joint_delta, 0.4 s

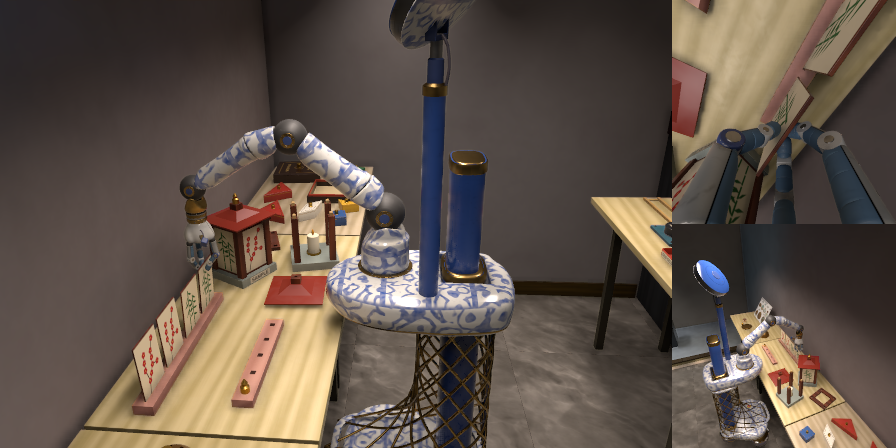R joints 0 44 2 79 -1 57 2, 612 15 160, 0 1 -100, 100 0 0, 7, tips 0 -13 147, 8 5 147, -10 6 147. Torso joints 577. Base. Camera 6 1474 920, 12 -91 -39, -99 -12 -3

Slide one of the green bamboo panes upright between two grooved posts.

R500500500500500500500527t500531479i466480467m536479466 B500500500
